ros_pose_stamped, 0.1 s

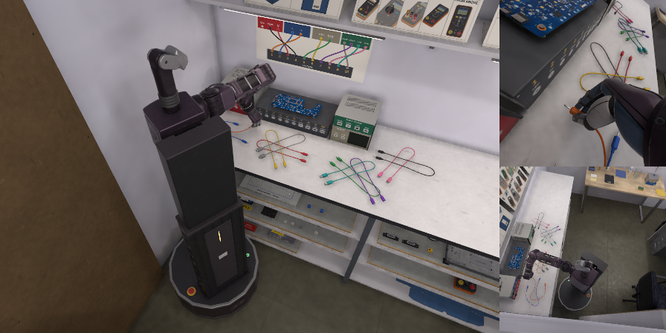R 288 -506 850, 32 -2 -95, -85 -45 -28, 6, tips 14 30 104, 19 49 106, 3 49 105, -10 43 102, -24 44 91. Base. Camera -887 283 2125, 55 -35 -76, -56 -82 -3
pose: {position: {x: 0.2884, y: -0.5061, z: 0.8501}, orientation: {x: -0.838, y: 0.521, z: -0.143, w: 0.076}}
gripper: {position: 0.0063}
thumb: {thumb_x: 0.0138, thumb_y: 0.0300, thumb_z: 0.1041}
index: {index_x: 0.0187, index_y: 0.0489, index_z: 0.1064}
middle: {middle_x: 0.0034, middle_y: 0.0489, middle_z: 0.1054}
ring: {ring_x: -0.0104, ring_y: 0.0428, ring_z: 0.1016}
little: {little_x: -0.0235, little_y: 0.0437, little_z: 0.0913}
base: {forward: 0.0000, left: 0.0000, turn_left: 0.000}

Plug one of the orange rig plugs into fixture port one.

pose: {position: {x: 0.3026, y: -0.5266, z: 0.8499}, orientation: {x: -0.838, y: 0.521, z: -0.146, w: 0.074}}
gripper: {position: 0.0000}
thumb: {thumb_x: 0.0155, thumb_y: 0.0547, thumb_z: 0.0930}
index: {index_x: 0.0168, index_y: 0.0333, index_z: 0.0997}
middle: {middle_x: 0.0038, middle_y: 0.0418, middle_z: 0.1022}
ring: {ring_x: -0.0100, ring_y: 0.0407, ring_z: 0.1006}
little: {little_x: -0.0235, little_y: 0.0440, little_z: 0.0913}
base: {forward: -0.0001, left: 0.0001, turn_left: 0.000}
